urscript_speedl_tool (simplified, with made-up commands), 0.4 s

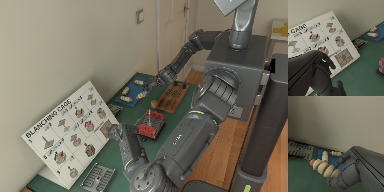R -30 733 1029, -35 94 -5, -59 -18 79, 14, tips 12 21 104, 12 57 105, 5 38 53, -8 36 47, -18 35 43. L -143 723 690, 10 93 36, 80 14 -59, 19, tips 14 -18 91, 14 -61 92, 5 -37 62, -8 -34 55, -18 -33 50. Base. Camera 855, -3 59 81, 100 5 0

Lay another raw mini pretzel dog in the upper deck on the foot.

right: speedl(in_tool([0.157, -0.171, 0.033, 0.22, 0.13, -0.69]), a=5)
right: rq_move(255)
right: set_thumb([0.000, 0.000, 0.000])
right: set_index([0.000, 0.000, 0.000])
right: set_middle([0.000, 0.000, 0.000])
right: set_ring([0.000, 0.000, 0.000])
right: set_little([0.000, 0.000, 0.000])
left: speedl(in_tool([0.000, 0.000, 0.000, 0.00, 0.00, 0.00]), a=5)
left: rq_move(196)
left: set_thumb([0.000, 0.000, 0.000])
left: set_index([0.000, 0.000, 0.000])
left: set_middle([0.000, 0.000, 0.000])
left: set_ring([0.000, 0.000, 0.000])
left: set_little([0.000, 0.000, 0.000])
set_base([0.000, 0.000, 0.000])
